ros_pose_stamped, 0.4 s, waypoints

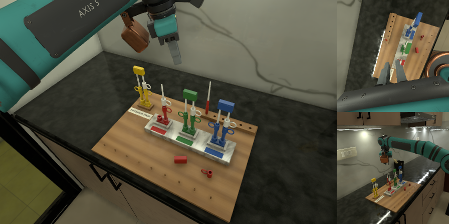R 755 -283 302, 6 -22 -97, -97 -24 0, 16. Camera 286 -381 587, 66 19 -72, 22 -97 -6
pose: {position: {x: 0.7554, y: -0.2831, z: 0.3023}, orientation: {x: 0.781, y: -0.614, z: 0.091, w: 0.071}}
gripper: {position: 0.0158}

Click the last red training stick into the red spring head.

pose: {position: {x: 0.8098, y: -0.3727, z: 0.2423}, orientation: {x: 0.780, y: -0.626, z: 0.008, w: 0.008}}
